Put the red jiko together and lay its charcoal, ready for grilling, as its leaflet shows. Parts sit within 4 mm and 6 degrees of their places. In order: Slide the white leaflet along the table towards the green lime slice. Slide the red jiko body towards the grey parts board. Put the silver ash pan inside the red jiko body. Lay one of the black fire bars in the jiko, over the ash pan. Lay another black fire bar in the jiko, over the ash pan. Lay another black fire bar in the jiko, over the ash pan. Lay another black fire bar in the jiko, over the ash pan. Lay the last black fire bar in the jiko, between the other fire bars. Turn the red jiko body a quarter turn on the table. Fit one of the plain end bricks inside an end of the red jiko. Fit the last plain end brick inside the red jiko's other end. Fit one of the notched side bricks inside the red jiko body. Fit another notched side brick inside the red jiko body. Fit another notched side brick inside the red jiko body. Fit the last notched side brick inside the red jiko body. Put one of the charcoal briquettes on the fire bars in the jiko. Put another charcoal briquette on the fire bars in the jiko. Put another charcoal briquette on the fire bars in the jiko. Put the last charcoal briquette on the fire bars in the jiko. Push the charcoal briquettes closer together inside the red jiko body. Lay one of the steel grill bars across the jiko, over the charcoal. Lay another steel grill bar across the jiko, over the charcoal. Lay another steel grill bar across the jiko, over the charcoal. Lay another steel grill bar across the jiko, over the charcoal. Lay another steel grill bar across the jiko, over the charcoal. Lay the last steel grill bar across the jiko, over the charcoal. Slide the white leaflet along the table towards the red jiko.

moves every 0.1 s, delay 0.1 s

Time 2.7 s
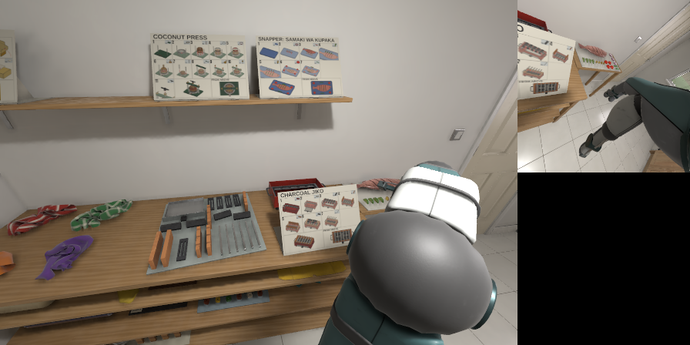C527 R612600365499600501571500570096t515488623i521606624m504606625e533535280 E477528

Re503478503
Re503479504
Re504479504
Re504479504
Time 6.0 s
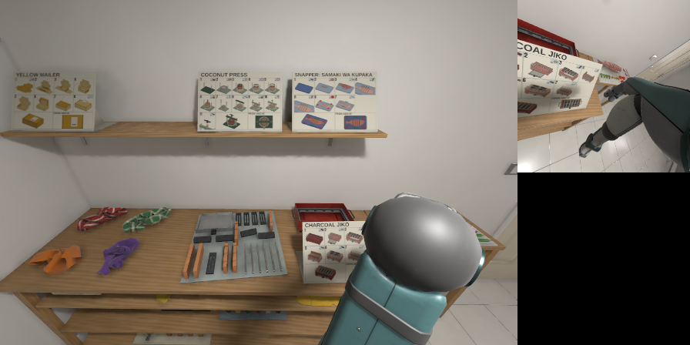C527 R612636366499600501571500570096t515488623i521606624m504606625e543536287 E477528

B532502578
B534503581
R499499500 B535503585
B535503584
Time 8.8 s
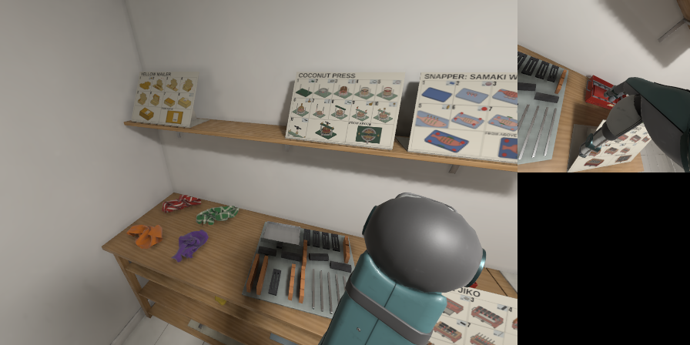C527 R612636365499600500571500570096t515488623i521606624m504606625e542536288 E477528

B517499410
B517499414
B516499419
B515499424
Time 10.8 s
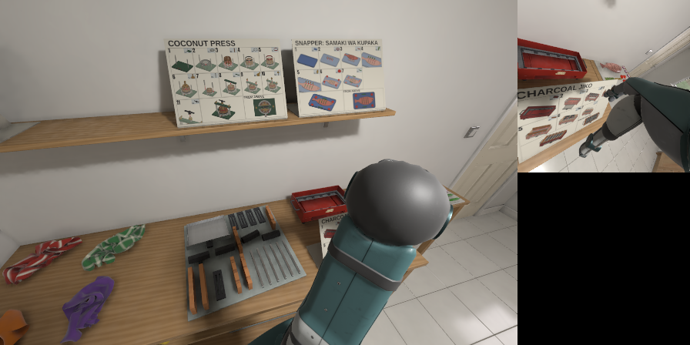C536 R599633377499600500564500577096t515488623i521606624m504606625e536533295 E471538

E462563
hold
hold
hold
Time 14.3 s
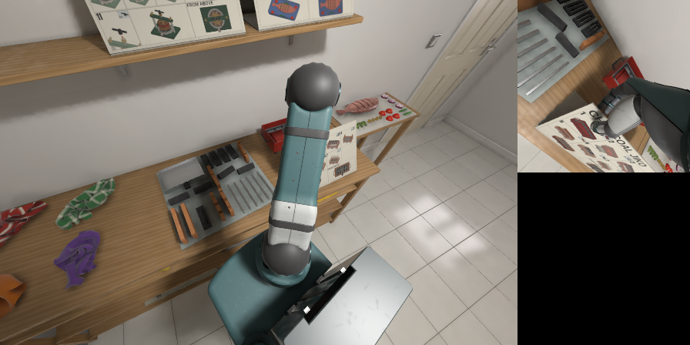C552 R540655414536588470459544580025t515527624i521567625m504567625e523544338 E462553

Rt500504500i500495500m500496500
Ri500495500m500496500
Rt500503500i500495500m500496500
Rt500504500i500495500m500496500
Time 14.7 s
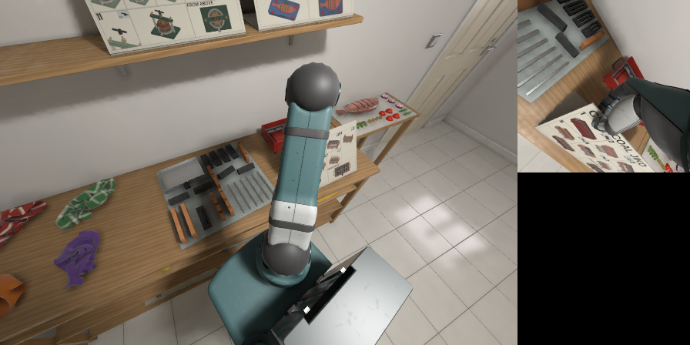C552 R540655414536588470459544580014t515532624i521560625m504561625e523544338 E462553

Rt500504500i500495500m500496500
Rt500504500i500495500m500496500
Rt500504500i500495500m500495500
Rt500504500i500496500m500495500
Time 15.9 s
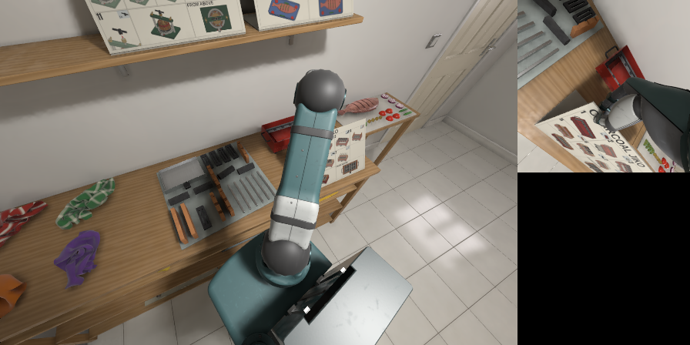C552 R555655421538587469461545580000t516539624i522552625m504553625e530550343 E462553

R530500514500499499500
R530500514500499499500
R530500514500499499500
R530500513500499499500
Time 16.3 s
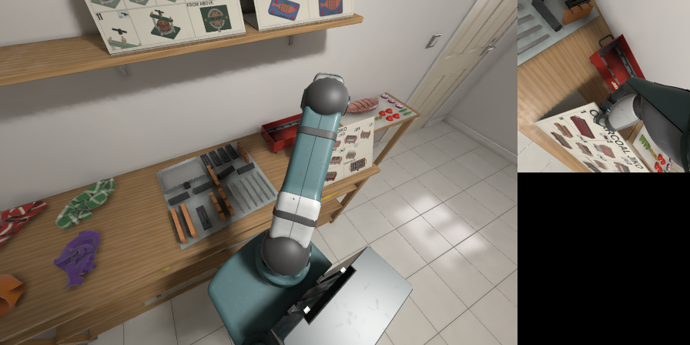C552 R567655427539587469461546579000t515539624i521551625m504552624e535556347 E462553

R530500513500499499500
R530500514500499499500
R529500514500499499500
R528500513500498499500
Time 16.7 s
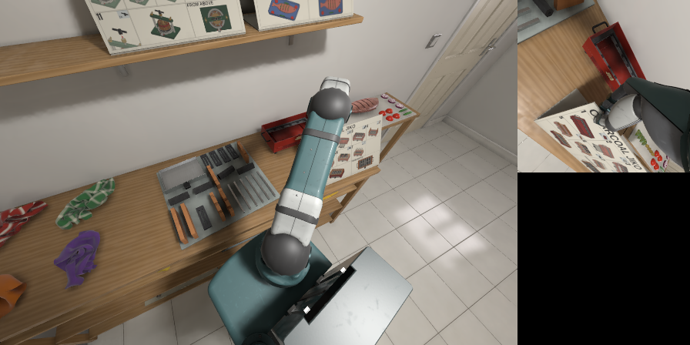C552 R579655433541586468461548579000t515539624i521552625m504552624e541565352 E462553

R523500510
R512500505500499499500
hold
hold
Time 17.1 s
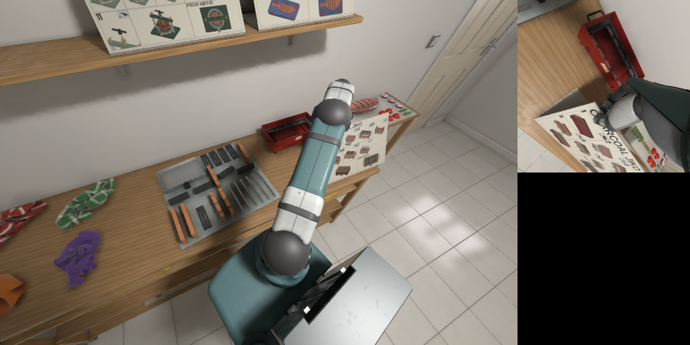C552 R587655437542585469460548578000t515539624i521551625m504552624e545572355 E462553

Rt501511496i500491496m501498499
R501500500t500504499i500497499m500499500
Rt500499500i500501500m500501500
Rt500497500i500503500m499503500
Rt500495500i500506500m500505500
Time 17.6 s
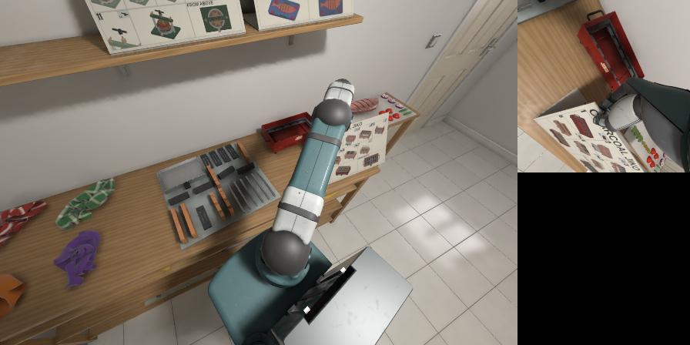C552 R588655437542585469460548578001t516537624i521553626m504553624e545572355 E462553

Rt500489500i500514500m500511500
Rt500492500i499511500m500510501
Rt500496500m500507501
Ri500501500
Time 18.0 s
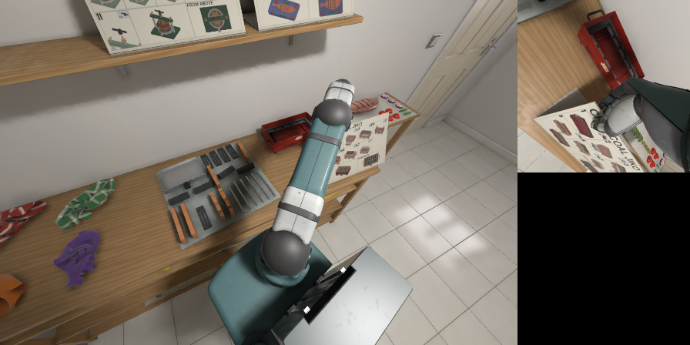C552 R588655437542585469460548578021t516528624i521565625m504564625e545572355 E462553

hold
R499498501
R497489505
R494479510
R493473513500500500500
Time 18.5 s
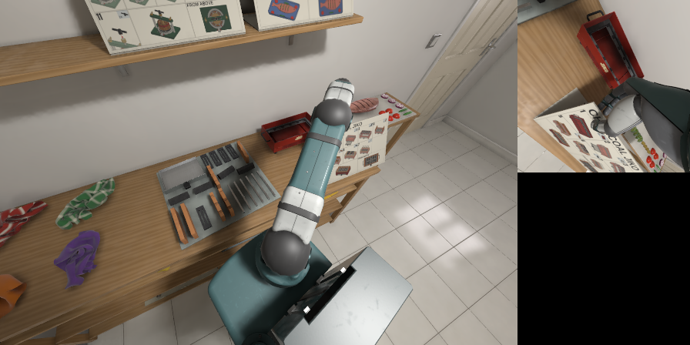C552 R587653438542585469460548578022t516528624i521565626m504565625e545573355 E462553

R493474513
R496484508500501500500
R498494503
R500500500500500500500
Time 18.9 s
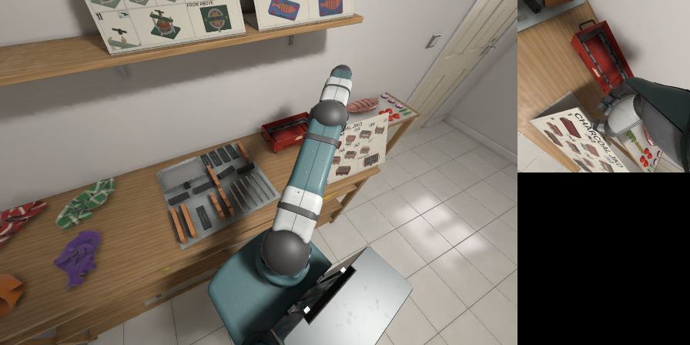C552 R585644442542585469460548578022t516528624i521565626m504565625e544575356 E462553

hold
R498501501t499494500i500506500m500506500
R489504505501502501500t499486500i500515500m500514500
R477509509502503501500i500513500m500513500
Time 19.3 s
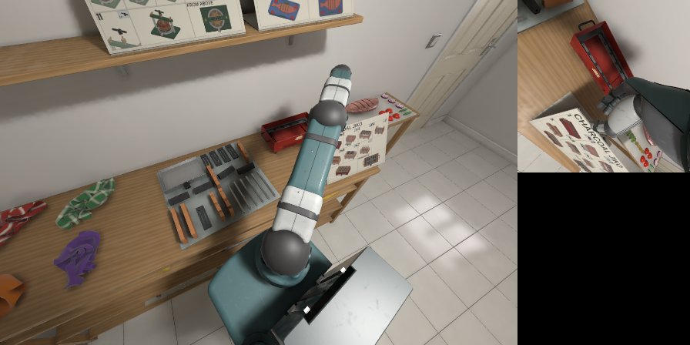C552 R584644443542586469460548578028t515525624i521569626m504568625e543575357 E462553

R463515514504505502500t500491500
R453518518505506502500
R448521521505507503500
R446522522505507504500
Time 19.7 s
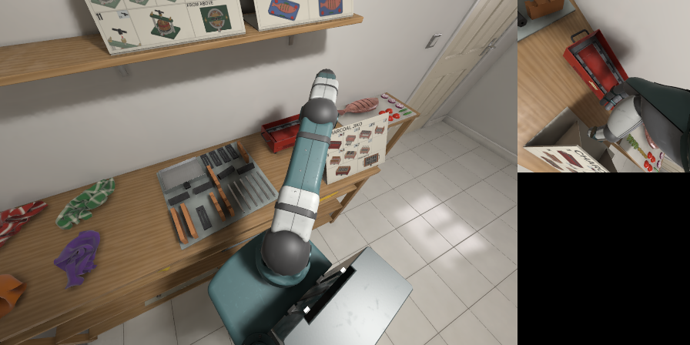C552 R569650449537588471465542583050t515514624i521579626m504579625e538574358 E462553

R445523522506508504500
R445522520506509505500
R446527514507512506500
R449533507508517508500
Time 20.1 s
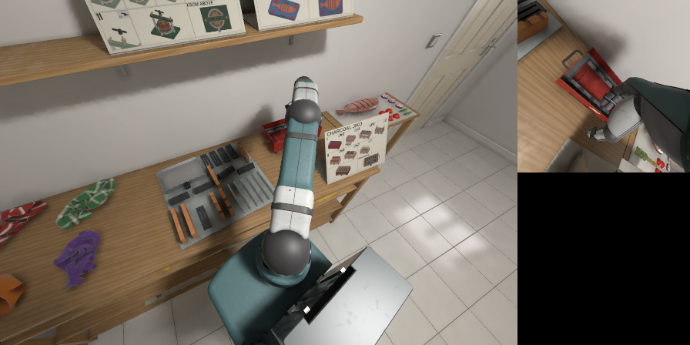C552 R546660458528592474473534590051t515514624i521579626m504579625e529577362 E462553

R455538498509521510500
R462539490510523511500
R470535488509521511500
R477526489506517509500
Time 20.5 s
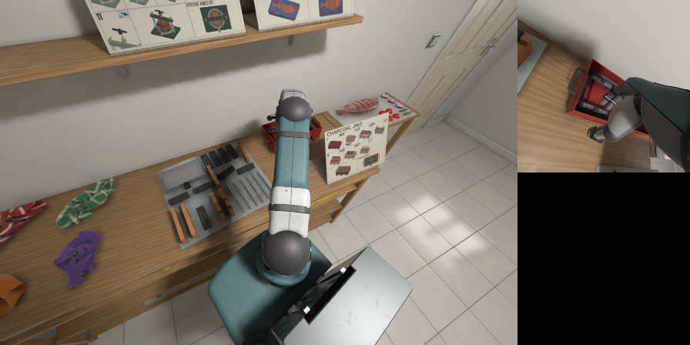C552 R529676457508598480497520598051t515514624i521579626m504579625e522575362 E462553

R486515494503509506500
R495506498
hold
R500500500500500500500
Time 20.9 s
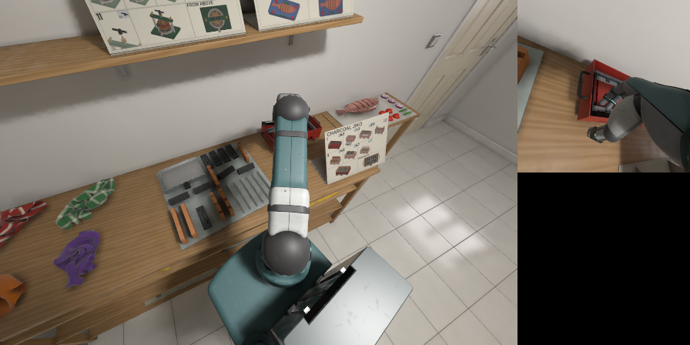C552 R524681455499599484508516598051t515514624i521579626m504579625e520574362 E462553

R500502499
R500511499
R501520498
R500526498
R499526497
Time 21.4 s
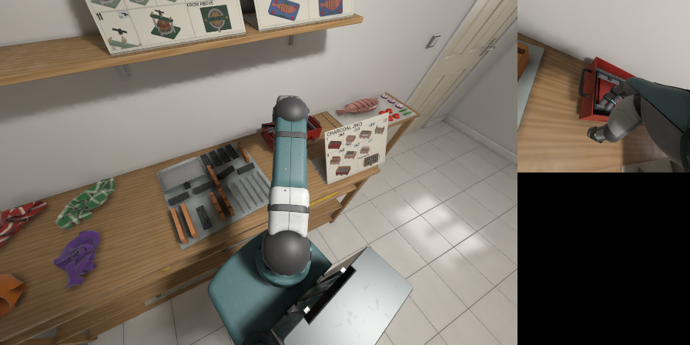C552 R524685454499599484508516598051t515514624i521579626m504579625e520577363 E462553

R495517494
R491506491500499500500
R487499492501498500500
R484500492500497500500
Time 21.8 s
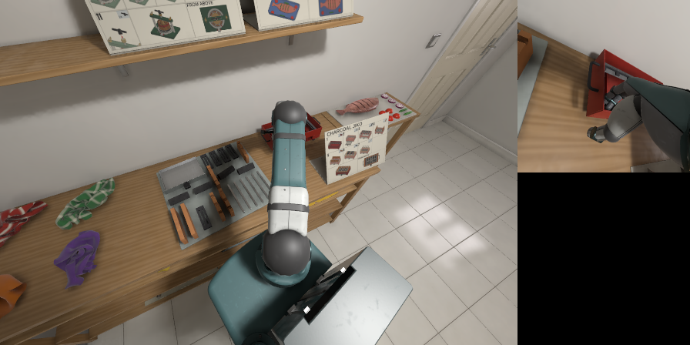C552 R522692452499599484507516598051t515514624i521581626m504579625e519579364 E462553

R478500493500496500500
R472500492500495500500i504493500
R464500491499494500500i506489500
R459500490499493500500i506486500
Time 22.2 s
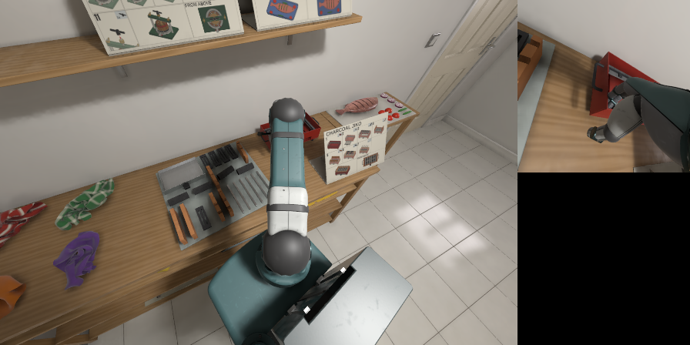C552 R517692450499599485504515599056t515514624i516589625m503580625e516577363 E462553

R455500490499492499500i507483500m501500500
R454500490500491499500i507482500
R456500491500491499500i507481500
R460500490500492499500i506481499
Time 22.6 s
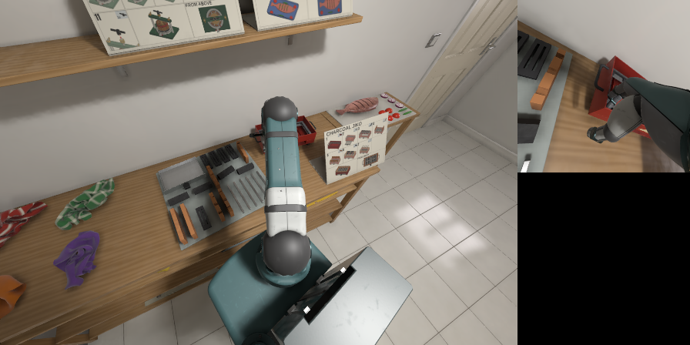C552 R505692448500599485498515599055t515513624i517587625m504580625e511576362 E462553

R465500491500493499500i506482499
R469500492500494499500i505484498
R472500493499495499500
R475500494499495499500i504489499
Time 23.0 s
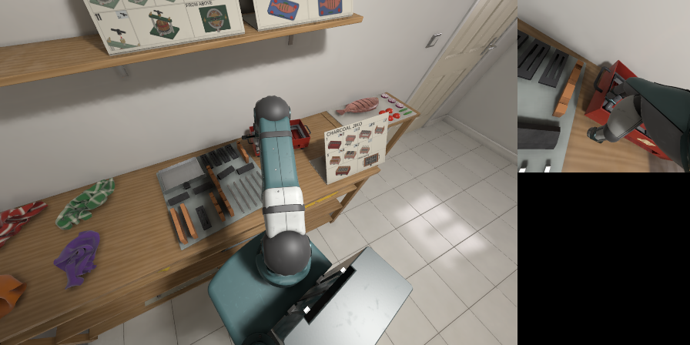C552 R495692446501599485491515598050t515513624i520577625m504580625e506575362 E462553

R480500495i504491499
hold
Ri504494500
Ri503497500
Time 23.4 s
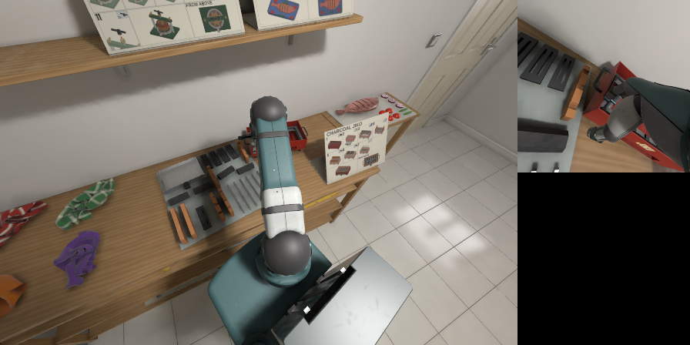C552 R491693445501599484489516598048t515514624i522573625m504580625e504575362 E462553

R493499497i503499500
R494499498t500501500
R500496501500499499500i502500500
R505490504500500500500i502501501
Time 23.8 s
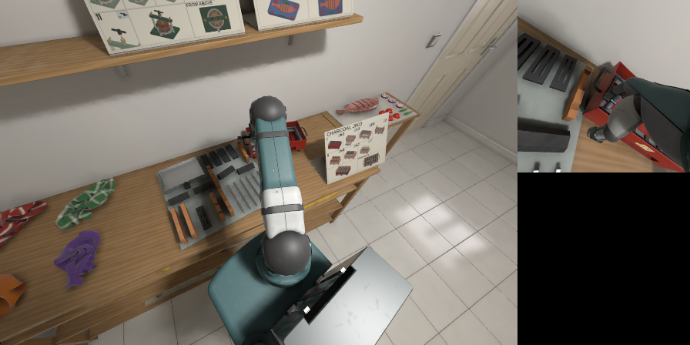C552 R490692445501599484489516598048t515514624i524573625m504580625e504575362 E462553

R506474505501501500500i500503501
R502462503501499499500i498504500
R484466490500491497500i497504500
R462482476499481494500i497503500
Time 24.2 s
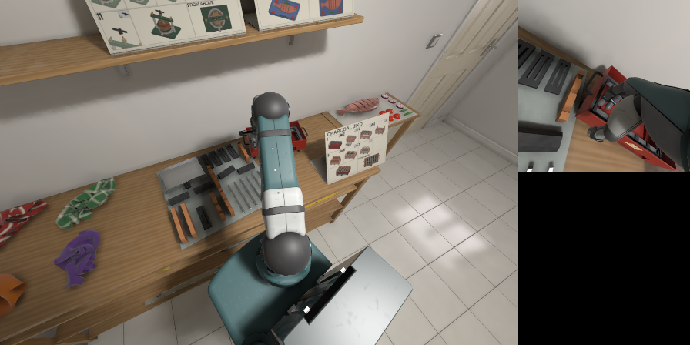C552 R493683447502599485489515598048t515514624i524576626m504580625e506570359 E462553

R447498467499475492500i498502500
R443508464500473492500
R442512462500472492500
R441512462500471492500
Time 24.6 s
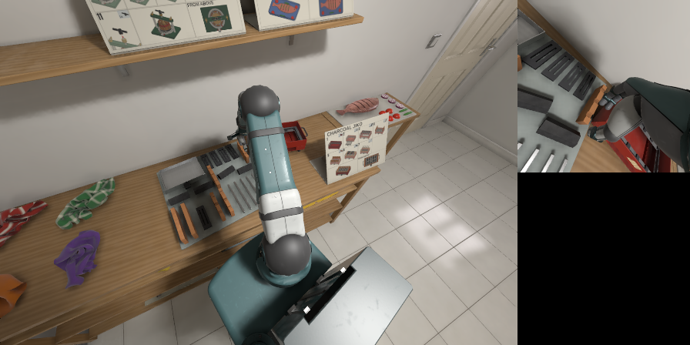C552 R475680435516598488461518590050t515514624i521579626m504580625e497563354 E462553

R440513461500471492500
R440513460501471493500
R442513460501471493500
R442512461502471493500
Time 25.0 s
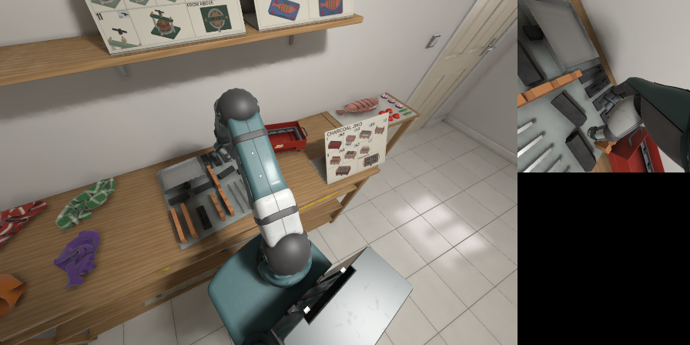C552 R453685420530595498430523568050t515514624i521579626m504580625e485563349 E462553

R442513460502470493500
R442513460502470493500
R443513459502471494500
R443513459503471494500
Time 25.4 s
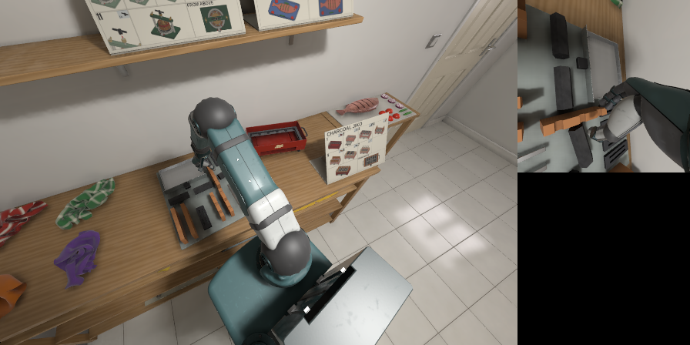C552 R430690405537591516411530534050t515514624i521579626m504580625e471566344 E462553

R444512460503471494500
R447512462503473495500
R455510467503477496500
R465508474503482497500
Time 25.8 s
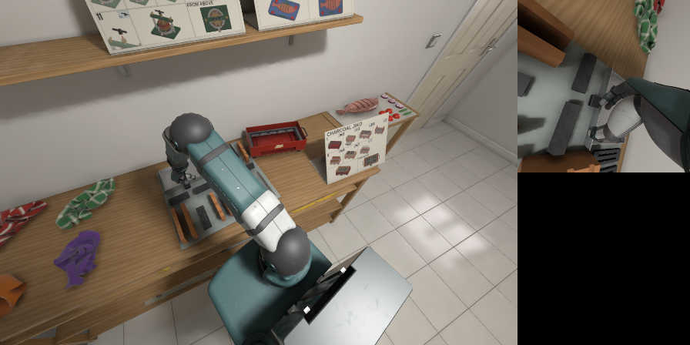C552 R408695390535587534408538497050t515514624i521579626m504580625e459571337 E462553

R479504484502489498500
R491502493
R498500499500500500500
hold
